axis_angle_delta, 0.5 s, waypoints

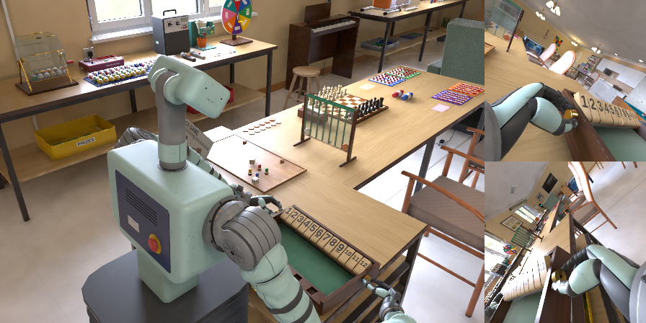R 478 -313 43, 10 99 -1, 93 -10 -34, 11, tips 12 23 105, 13 54 106, 5 38 59. L 521 108 45, -10 -97 -21, -99 10 -1, 15, tips 13 -24 104, 20 -52 105, 5 -52 105. Base. Camera -421 -702 973, 59 63 -50, 73 -68 1

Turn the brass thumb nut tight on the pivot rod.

right position: 0.0 0.0 0.0; rotation: -0.14 0.64 0.75 0.1; gripper: 1.7; thumb: -0.5 -0.3 -0.1; index: 0.6 0.3 0.0; middle: 0.0 0.0 0.0
left position: 0.0 0.0 0.0; rotation: -0.35 -0.88 -0.31 0.1; gripper: 0.0; thumb: 0.0 -1.3 -0.4; index: -0.1 0.7 -0.2; middle: 0.0 0.7 -0.3
base: 0.0 0.0 0.0
